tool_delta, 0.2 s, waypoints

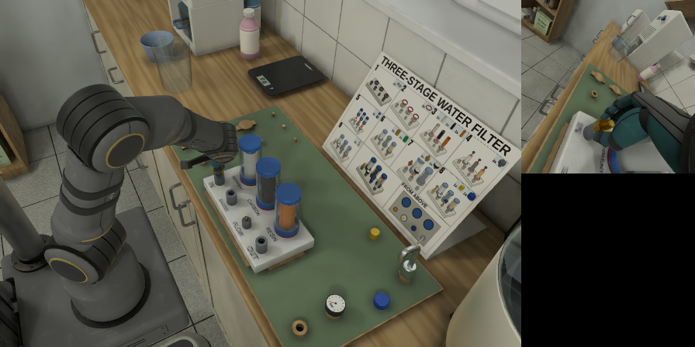R -106 735 714, 0 100 0, -13 0 99, 17, tips 13 25 104, 19 55 105, 3 54 104. Base. Camera 822, 0 72 69, 100 1 0

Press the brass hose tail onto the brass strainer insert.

R500500501500500500485t503525491i498483493m501492497 B500500500
